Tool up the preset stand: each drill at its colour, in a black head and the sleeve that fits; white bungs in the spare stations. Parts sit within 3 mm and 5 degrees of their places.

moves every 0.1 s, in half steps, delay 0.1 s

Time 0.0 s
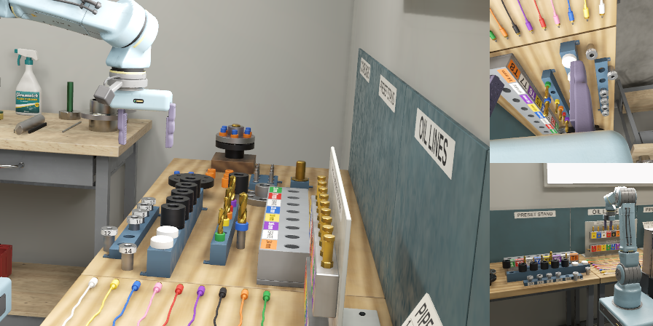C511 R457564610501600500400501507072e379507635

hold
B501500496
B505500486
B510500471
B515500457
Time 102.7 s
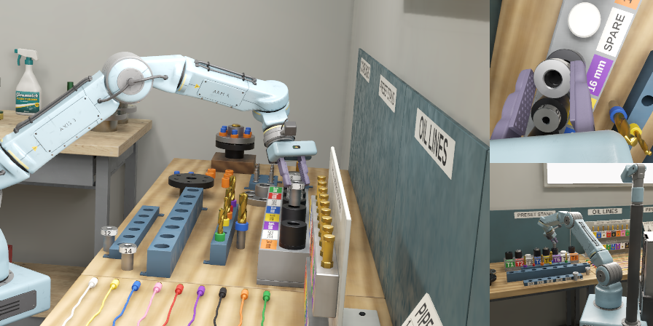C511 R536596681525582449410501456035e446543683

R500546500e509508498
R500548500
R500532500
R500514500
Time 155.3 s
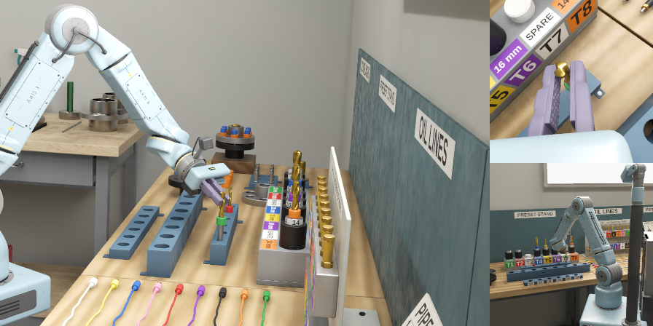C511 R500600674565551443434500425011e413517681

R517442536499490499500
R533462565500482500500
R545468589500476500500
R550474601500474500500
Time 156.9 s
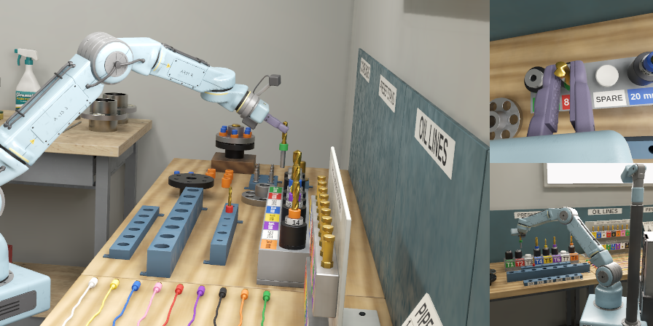C511 R539575755587550503503500400011e434537700

R546500597500472500500
R533512568500480500500
R518520538501490499500
R506512516501496499500
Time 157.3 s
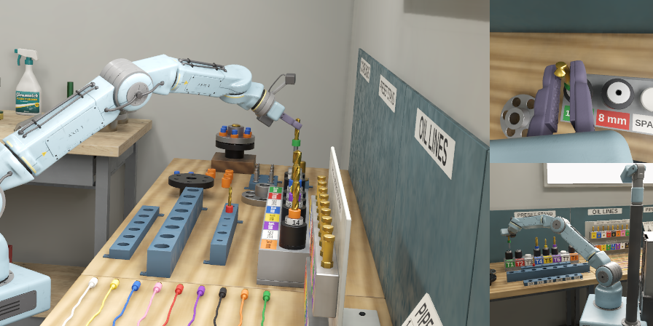C511 R547577770585550516518500402011e443551707

hold
hold
hold
hold
R500506497
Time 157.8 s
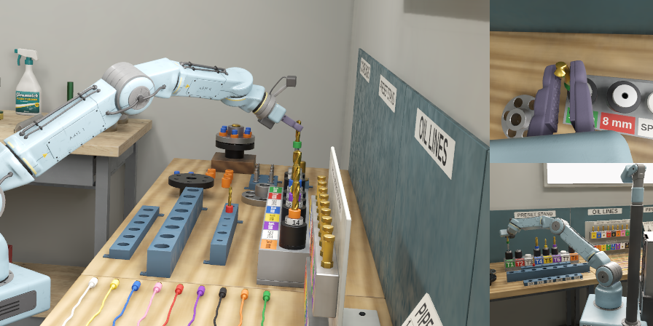C511 R547578771585550516519501402011e443551707

R500514497
R500518500
R500520500
R500528500
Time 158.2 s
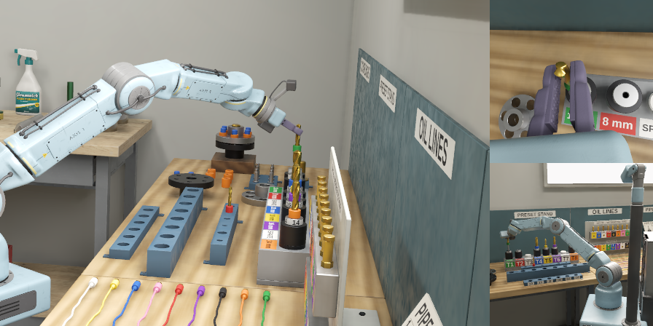C511 R547581771585550516519501402011e443551707

R500534500
R500538500
R500536500
R500528500
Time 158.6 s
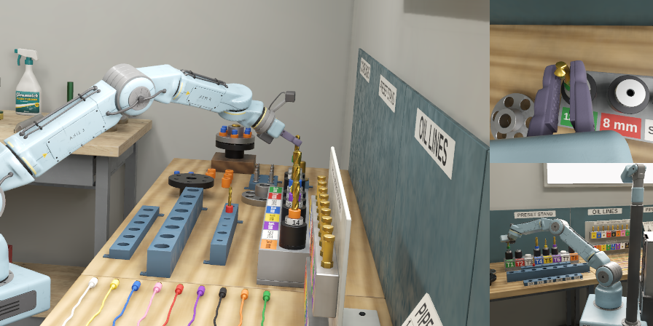C511 R547589771585550516519501402011e443552708

R500518500e506504497
hold
hold
hold
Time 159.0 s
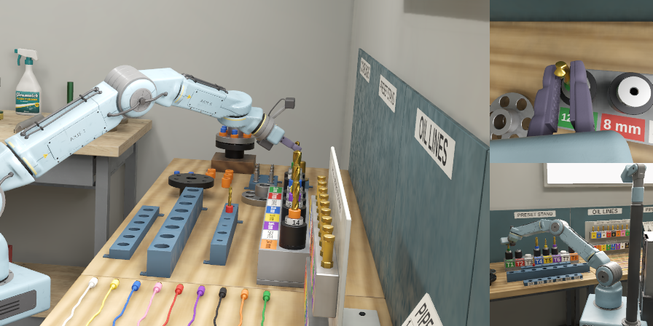C511 R547591771585550516519501402011e444553708

R500502500499500501510
hold
hold
hold
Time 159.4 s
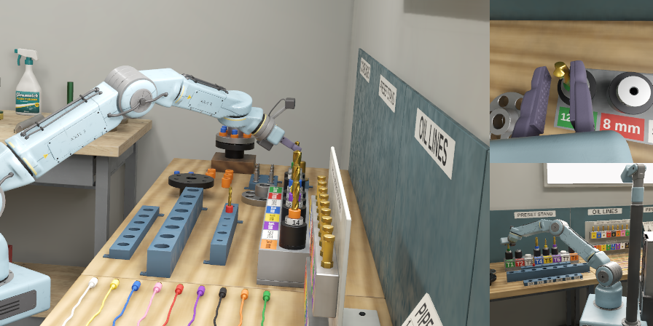C511 R547592771585550516519500402021e444553708

R501496499
R502492496
R500482494
R500470497
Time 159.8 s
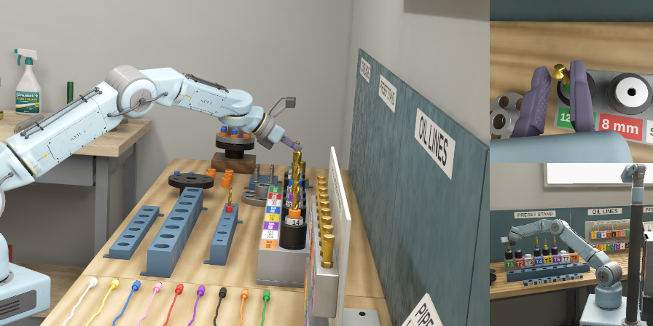C511 R547590770585550516519500402021e444552707

R496458496
R486450488
R470462473500502503500
R451492456500504506500
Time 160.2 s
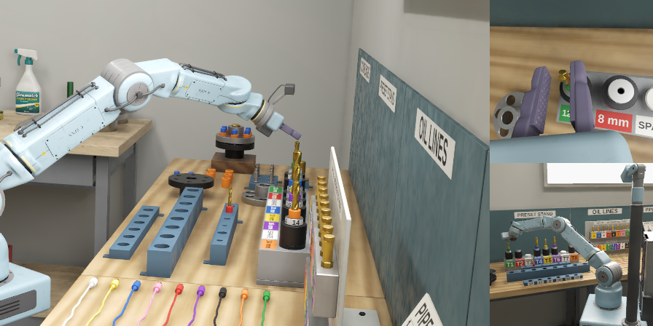C511 R544581767585551516518500402021e441546704

R440524444498506507500
R436542439500508508500e459444464
R436552439498506510500e462452467
R436554439498506510500e463458472
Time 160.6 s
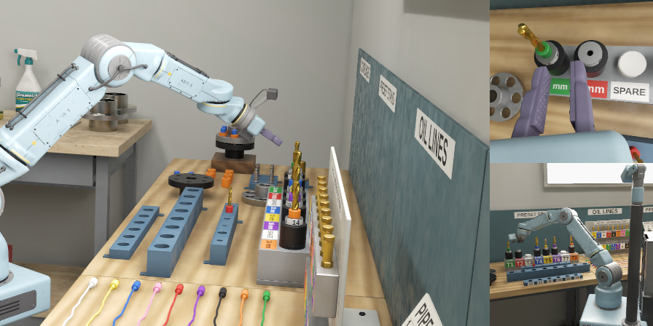C511 R530588754582556512514500401021e431533696

R436552439500508508500e466462477
R436554439500506508500e465468480
R436550439497506508500e468472480
R434548441497506508500
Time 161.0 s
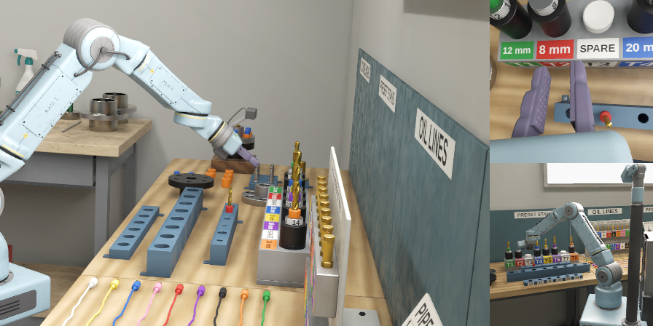C511 R516600741579561507509500400021e424525691

R444538448500506508500
R459526462500504506500
R477514478500504503500
R490506493
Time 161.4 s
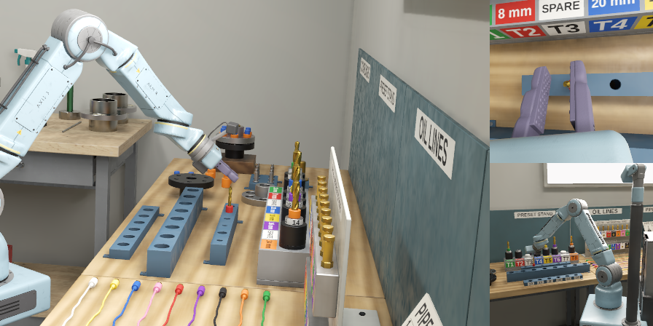C511 R506606732577564505506500400021e419522688

hold
R500500500
hold
R500504503499500501497
R500510508
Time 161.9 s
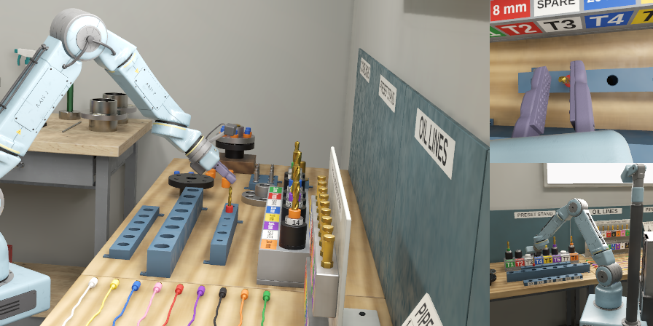C511 R506606732577564504505500400020e419522688

R500524511
R500546506
R501548504
R501530507
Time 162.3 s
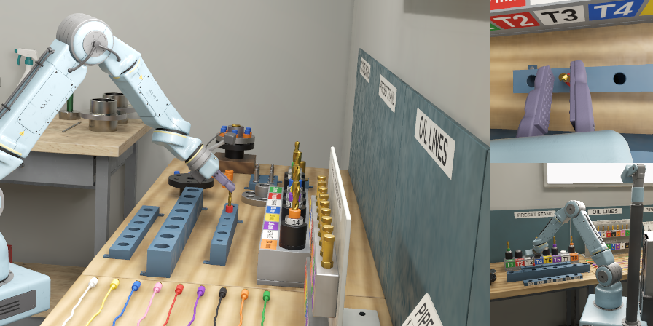C511 R506614734576564504505500400018e423525692

R498510507
hold
hold
R500500500500498500482
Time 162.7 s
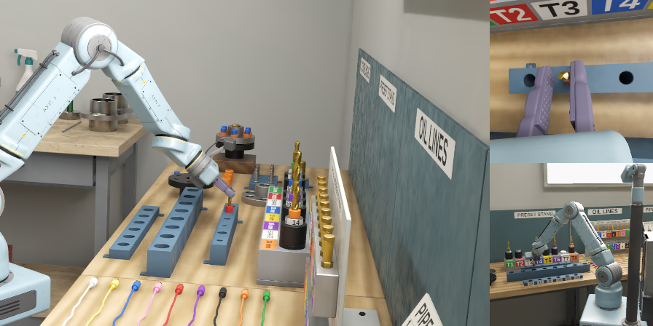C511 R506615735576564504505500400018e424526692

hold
hold
hold
hold
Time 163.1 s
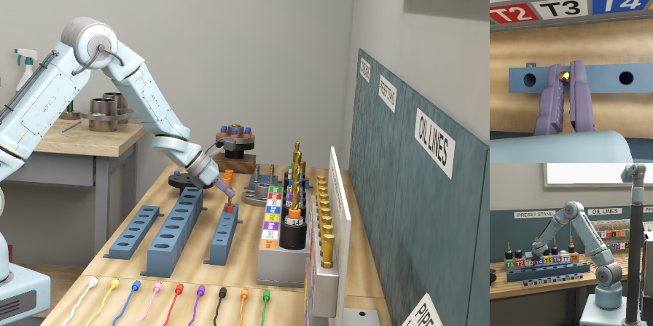C511 R506616735576564505506500400007e424526692

hold
R500496500
R500482500
R500462500
R499434501
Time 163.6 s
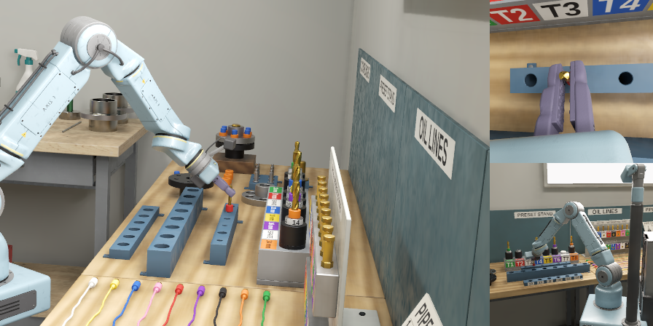C511 R506613735576564505506500400007e422524691

R501414501
R507418505e474478475
R519434509
R546446520500502500500
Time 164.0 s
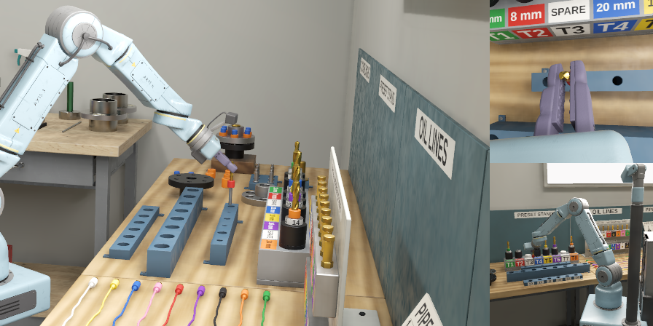C511 R507596735576564505506500400007e417520687

R568448532
R581454537
R585454539
R585454542
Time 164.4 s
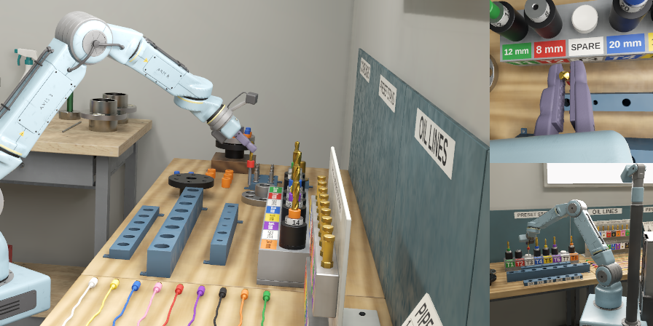C511 R522585742576565504505500400007e427527690

R583460540
R579470538
R574482535
R554496526
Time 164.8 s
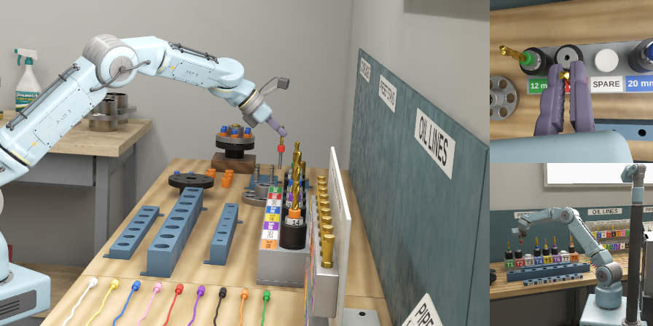C511 R540578751576565504505500400007e440541698

R531514513
R513512505
hold
R500500500
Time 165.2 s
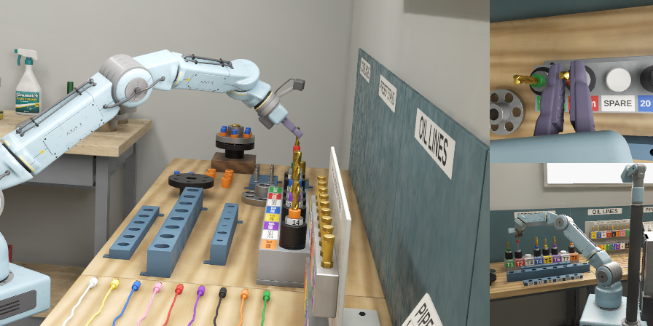C511 R546579754576564504506500400007e443547701

hold
hold
R500504500
R499510499
R500516497
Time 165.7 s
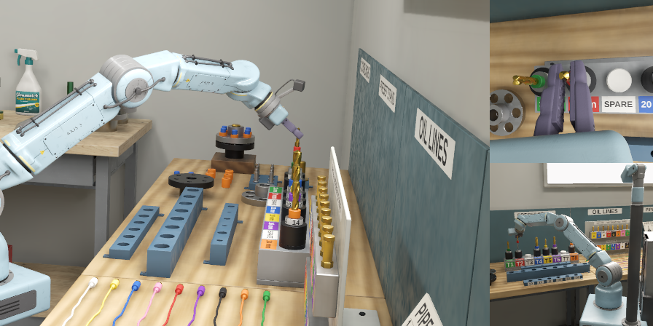C511 R546581754576564504506500400007e443546700

R501518499
R500528500
R500536500
R500538500
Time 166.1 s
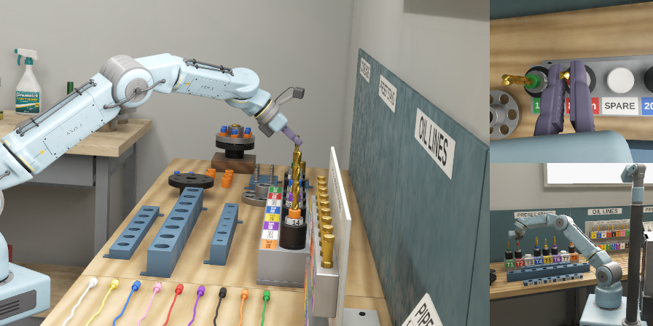C511 R546586753576564504506500400007e443547700

R500536500e506506495
R500530500
R500520500
R499510499
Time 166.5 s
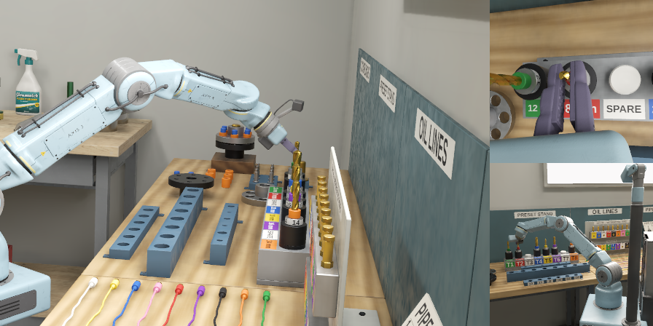C511 R546593753576564504506500400007e445548700

R500504500
hold
R500502500
R500502500500500500510
hold
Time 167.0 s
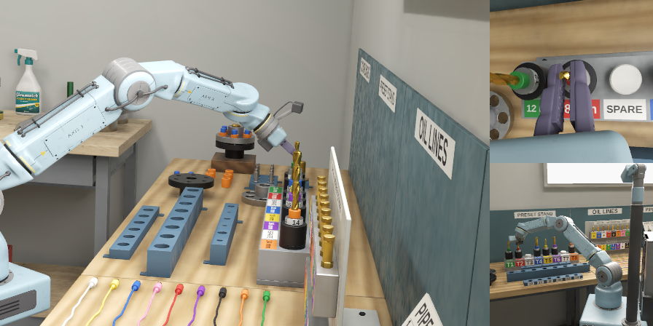C511 R546593753577564504506500400007e444548700

hold
hold
hold
R500496497
R500492494
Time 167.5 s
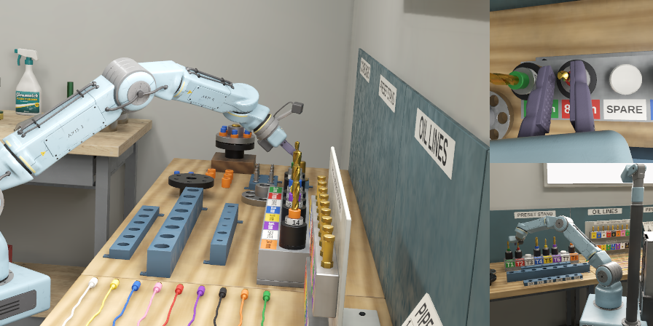C511 R546593753577564504506500400017e444548700

R499480496
R499468499
R490444498
R476424498
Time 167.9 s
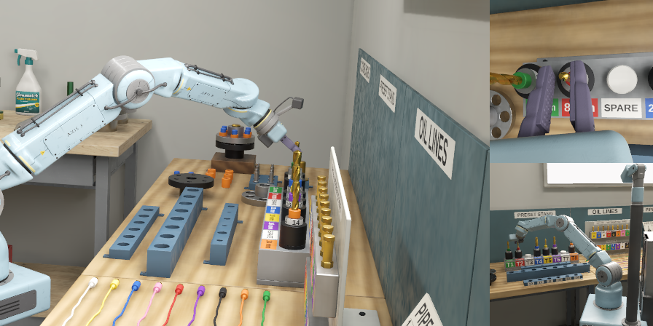C511 R546588753577564504506500400017e443545699

R451422497
R429436497
R417452495
R412464494
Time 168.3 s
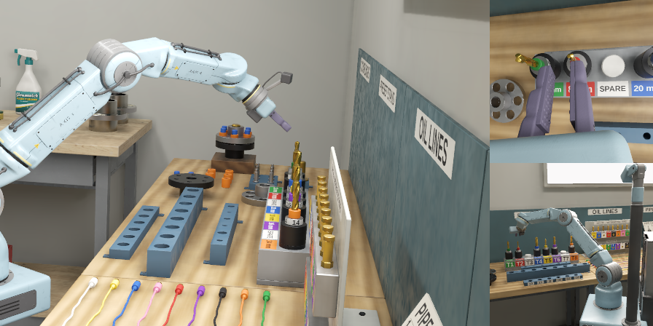C511 R533572752577564505506500400017e431532695

R427476494
R448486497
R472496499
hold
